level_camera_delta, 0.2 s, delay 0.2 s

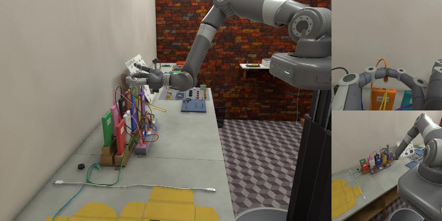R -185 275 1210, -99 -4 15, 15 -9 99, 0, tips 0 -13 158, 30 123 158, 0 7 160, -30 126 156. Base. Camera 1338, 0 34 94, 100 1 0

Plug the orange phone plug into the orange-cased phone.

R497511501t500505497i500503497m500491495r500500500 B500500500
